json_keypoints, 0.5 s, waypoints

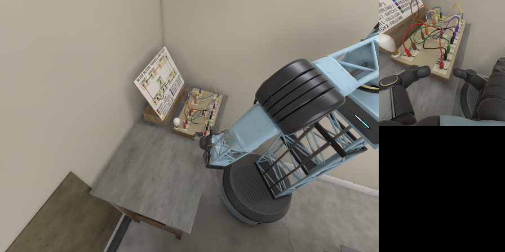R 524 -185 918, -21 -83 -52, -97 25 -1, 49, tips 0 -37 158, 30 123 158, 0 35 160, -30 125 157. Base. Camera 820 333 1732, -20 -58 -79, -96 26 6
{"arm": {"points": [549.3, -85.7, 979.7, 556.9, -193.9, 918.0, 490.4, -176.5, 917.6], "thumb": [0.0, -36.9, 157.9], "index": [30.3, 123.5, 158.2], "middle": [0.0, 35.1, 159.8], "ring": [-30.3, 125.0, 156.7]}, "base": [0.0, 0.0, 0.000]}

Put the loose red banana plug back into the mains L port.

{"arm": {"points": [566.3, -28.6, 1079.2, 573.3, -137.0, 1017.8, 506.8, -119.3, 1017.5], "thumb": [0.0, -37.5, 157.8], "index": [30.3, 124.5, 157.4], "middle": [0.0, 34.9, 159.9], "ring": [-30.3, 125.0, 156.9]}}
